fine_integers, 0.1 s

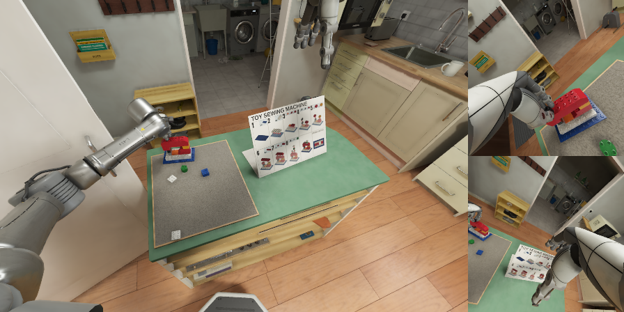R 585 -144 590, 0 0 -100, 99 16 0, 104, tips 9 -10 133, 25 112 135, 6 113 135, -11 113 131. L 768 345 161, -1 0 -100, -98 -17 1, 6, tips 16 -35 134, 26 -56 136, 7 -60 135, -11 -47 60. Base. Camera 136 4 736, 67 3 -74, 4 -100 0
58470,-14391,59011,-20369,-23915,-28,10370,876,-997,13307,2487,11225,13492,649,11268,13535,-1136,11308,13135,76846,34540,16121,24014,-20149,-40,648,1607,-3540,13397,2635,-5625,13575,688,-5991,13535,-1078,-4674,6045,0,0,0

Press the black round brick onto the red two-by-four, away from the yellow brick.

58463,-14377,59013,-20371,-23920,-36,10370,876,-994,13308,2491,11222,13493,654,11266,13535,-1140,11306,13135,76869,34529,16146,24014,-20150,-39,0,1507,-4240,13197,2523,-5142,13478,657,-5531,13349,-1078,-4682,6047,5,0,3
